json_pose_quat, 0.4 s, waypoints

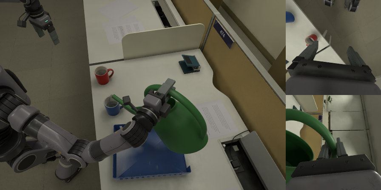R 386 -710 427, 100 -4 1, 0 17 98, 23. L 401 -52 337, 0 0 -100, 0 100 0, 94. Camera 11 -828 925, 49 29 -82, 53 -85 1
{"right": {"position": [0.386, -0.710, 0.427], "rotation": [0.552, 0.462, 0.531, 0.447], "gripper": 0.023}, "left": {"position": [0.401, -0.052, 0.337], "rotation": [0.000, 0.000, -1.000, -0.001], "gripper": 0.094}}

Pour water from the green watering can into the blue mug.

{"right": {"position": [0.386, -0.709, 0.430], "rotation": [0.555, 0.459, 0.534, 0.443], "gripper": 0.000}, "left": {"position": [0.400, -0.051, 0.338], "rotation": [0.000, 0.000, -1.000, 0.000]}}
